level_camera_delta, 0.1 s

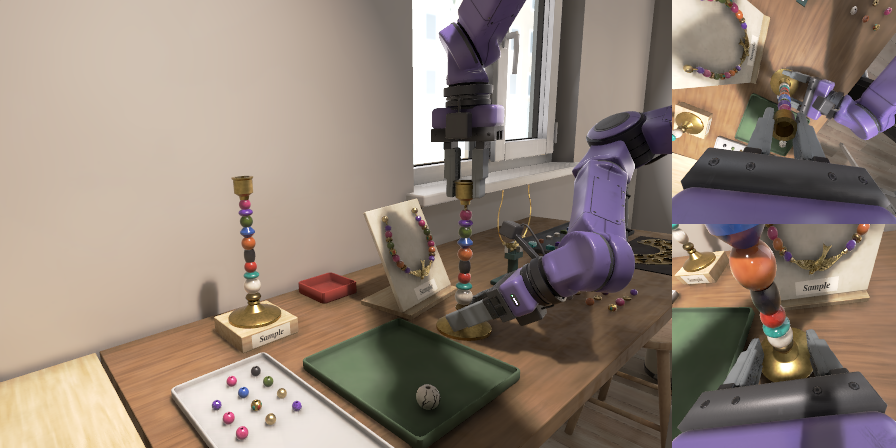R 198 304 658, -66 55 51, 62 0 79, 61. L 196 99 661, 0 100 0, 82 0 -58, 30. Base. Camera 332, -1 22 98, 100 5 0

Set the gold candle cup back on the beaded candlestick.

R500509501498500498499 L499502501500500500470 B500500500
